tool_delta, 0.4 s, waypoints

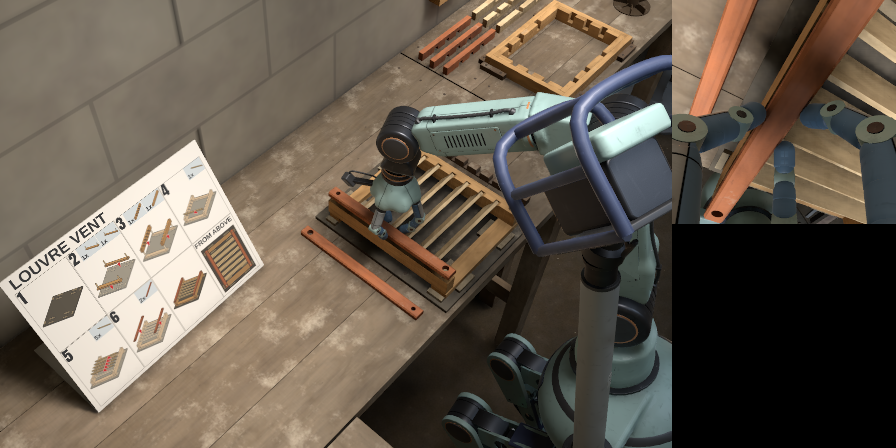R 110 1173 927, -1 100 0, 68 1 73, 30, tips 0 -24 146, 19 12 146, -19 12 146. Base. Camera 1260, 0 78 62, 100 0 0

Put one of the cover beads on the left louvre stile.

R500500513500500500485t500506498i500496499m500496499 B500500500
